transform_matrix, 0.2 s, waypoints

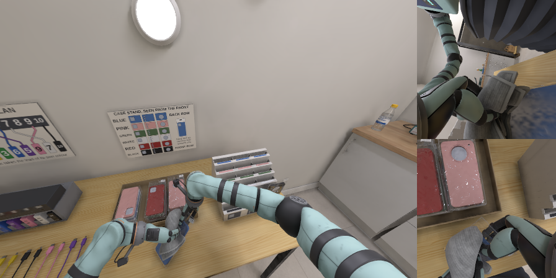R 355 143 95, -60 50 -62, 50 -37 -78, 6, tips 12 30 104, 20 49 105, 4 48 106. L 317 158 98, 50 -38 -78, 13 92 -37, 10, tips 14 -20 105, 18 -43 106, 3 -43 108. Base. Head 6 32. Camera 106 10 674, 82 9 -57, 11 -99 0
right matrix: 0.625 0.499 -0.600 0.355 0.780 -0.373 0.502 0.143 0.027 -0.782 -0.622 0.095; gripper: 0.006; thumb: 0.012 0.030 0.104; index: 0.020 0.049 0.105; middle: 0.004 0.048 0.106
left matrix: -0.857 0.125 0.501 0.317 -0.086 0.922 -0.378 0.158 -0.509 -0.367 -0.779 0.098; gripper: 0.010; thumb: 0.014 -0.020 0.105; index: 0.018 -0.043 0.106; middle: 0.003 -0.043 0.108
base: 0.000 0.000 0.000
head: 0.106 0.557

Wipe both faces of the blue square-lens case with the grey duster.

right matrix: 0.622 0.498 -0.604 0.355 0.782 -0.380 0.493 0.145 0.016 -0.780 -0.626 0.095; gripper: 0.000; thumb: 0.015 0.049 0.096; index: 0.018 0.040 0.102; middle: 0.004 0.037 0.100
left matrix: -0.861 0.126 0.493 0.319 -0.080 0.924 -0.375 0.160 -0.503 -0.362 -0.785 0.096; gripper: 0.000; thumb: 0.017 -0.057 0.089; index: 0.015 -0.019 0.092; middle: 0.005 -0.027 0.098
base: 0.000 0.000 -0.001
head: 0.106 0.559
